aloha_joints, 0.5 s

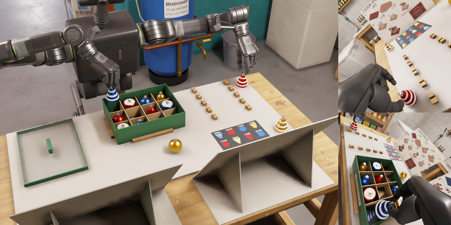R joints 136 46 -88 122 -79 67 -141, 407 -62 1033, 4 3 -100, 71 70 5, 1, tips 15 35 124, 16 57 125, 7 45 63, -10 43 56, -22 42 51. L joints 144 101 -100 111 87 -83 11, 406 499 964, 4 0 -100, -100 0 -4, 23, tips 15 -20 124, 15 -73 125, 6 -43 74, -10 -40 66, -22 -39 60. Torso joints 158. Base. Camera 1575 -297 1852, -72 28 -63, 37 93 -1
[2.511, 1.762, -1.752, 1.942, 1.511, -1.449, 0.187, 0.24, 0.015, -0.020, 0.124, 0.015, -0.073, 0.125, 0.006, -0.043, 0.074, -0.010, -0.040, 0.066, -0.022, -0.039, 0.060, 2.376, 0.796, -1.536, 2.133, -1.375, 1.163, -2.469, 0.01, 0.015, 0.035, 0.124, 0.016, 0.057, 0.125, 0.007, 0.045, 0.063, -0.010, 0.043, 0.056, -0.022, 0.042, 0.051, 0.158, 0.000, 0.000, 0.000]

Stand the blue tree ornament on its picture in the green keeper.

[2.511, 1.763, -1.752, 1.943, 1.511, -1.449, 0.187, 0.24, 0.015, -0.020, 0.124, 0.015, -0.073, 0.125, 0.006, -0.044, 0.074, -0.010, -0.040, 0.066, -0.021, -0.039, 0.060, 2.369, 0.807, -1.532, 2.161, -1.374, 1.158, -2.460, 0.00, 0.016, 0.042, 0.122, 0.017, 0.051, 0.122, 0.007, 0.045, 0.063, -0.011, 0.043, 0.056, -0.022, 0.042, 0.051, 0.158, 0.000, 0.000, 0.000]
